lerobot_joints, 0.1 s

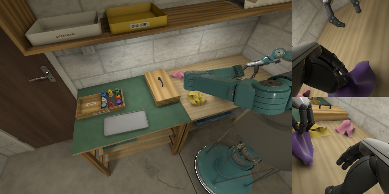R joints 37 57 -45 98 98 -56 -14, 426 -217 927, -32 36 -88, 75 66 0, 51, tips 15 14 124, 21 79 125, 4 80 125. L joints 72 24 -95 117 34 -65 58, 384 -25 925, 0 0 -100, -72 69 0, 0, tips 16 -44 122, 22 -57 124, 4 -56 123. Torso joints 362. Base. Camera -122 687 1609, 65 -14 -75, -28 -96 -6
{"right_j1.pos": 37.1, "right_j2.pos": 57.1, "right_j3.pos": -44.7, "right_j4.pos": 98.0, "right_j5.pos": 98.3, "right_j6.pos": -56.5, "right_j7.pos": -13.7, "right_grip.pos": 53, "right_thumb_x.pos": 14.6, "right_thumb_y.pos": 14.0, "right_thumb_z.pos": 124.3, "right_index_x.pos": 21.0, "right_index_y.pos": 79.4, "right_index_z.pos": 125.4, "right_middle_x.pos": 3.7, "right_middle_y.pos": 79.8, "right_middle_z.pos": 125.3, "left_j1.pos": 71.8, "left_j2.pos": 24.0, "left_j3.pos": -94.9, "left_j4.pos": 116.8, "left_j5.pos": 33.7, "left_j6.pos": -64.8, "left_j7.pos": 58.2, "left_grip.pos": 0, "left_thumb_x.pos": 15.6, "left_thumb_y.pos": -44.2, "left_thumb_z.pos": 121.7, "left_index_x.pos": 21.9, "left_index_y.pos": -57.3, "left_index_z.pos": 124.4, "left_middle_x.pos": 4.1, "left_middle_y.pos": -55.5, "left_middle_z.pos": 123.3, "t1.pos": 361.8, "forward.pos": 0.0, "left.pos": 0.0, "turn_left.pos": 0.0}

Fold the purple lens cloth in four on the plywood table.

{"right_j1.pos": 37.7, "right_j2.pos": 54.7, "right_j3.pos": -44.1, "right_j4.pos": 94.2, "right_j5.pos": 103.0, "right_j6.pos": -59.3, "right_j7.pos": -14.8, "right_grip.pos": 53, "right_thumb_x.pos": 14.7, "right_thumb_y.pos": 13.8, "right_thumb_z.pos": 124.3, "right_index_x.pos": 20.9, "right_index_y.pos": 79.6, "right_index_z.pos": 125.4, "right_middle_x.pos": 3.7, "right_middle_y.pos": 79.9, "right_middle_z.pos": 125.2, "left_j1.pos": 75.8, "left_j2.pos": 26.3, "left_j3.pos": -95.2, "left_j4.pos": 118.5, "left_j5.pos": 40.6, "left_j6.pos": -60.0, "left_j7.pos": 50.0, "left_grip.pos": 0, "left_thumb_x.pos": 17.5, "left_thumb_y.pos": -58.6, "left_thumb_z.pos": 115.4, "left_index_x.pos": 20.5, "left_index_y.pos": -44.8, "left_index_z.pos": 119.4, "left_middle_x.pos": 4.5, "left_middle_y.pos": -52.2, "left_middle_z.pos": 122.2, "t1.pos": 361.9, "forward.pos": 0.0, "left.pos": 0.2, "turn_left.pos": 0.0}
